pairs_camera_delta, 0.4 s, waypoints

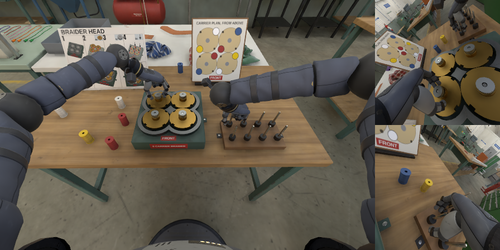R 182 -23 652, 0 62 78, 85 -42 33, 44, tips 15 17 124, 24 76 126, 7 77 125, -10 41 66, -22 40 59. L -133 -131 688, -1 62 78, -92 31 -25, 40, tips 15 -19 124, 24 -74 125, 6 -74 125, -10 -40 65, -21 -39 59. Base. Head 0 52. Camera 567, 0 -62 -79

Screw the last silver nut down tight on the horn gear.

R: position x=+0 y=+0 z=+0 grip=+1 thumb thumb_x=-1 thumb_y=-1 thumb_z=+0 middle middle_x=+0 middle_y=+0 middle_z=+0 ring ring_x=+0 ring_y=+0 ring_z=+0 little little_x=+0 little_y=+0 little_z=+0 | L: position x=+0 y=+0 z=+0 rotation rx=+0.2 ry=-21.4 rz=-27.7 grip=-1 thumb thumb_x=+0 thumb_y=+0 thumb_z=+0 index index_x=+0 index_y=+0 index_z=+0 middle middle_x=+0 middle_y=+0 middle_z=+0 ring ring_x=+0 ring_y=+0 ring_z=+0 little little_x=+0 little_y=+0 little_z=+0 | base forward=+0 left=+0 turn_left=+0.0
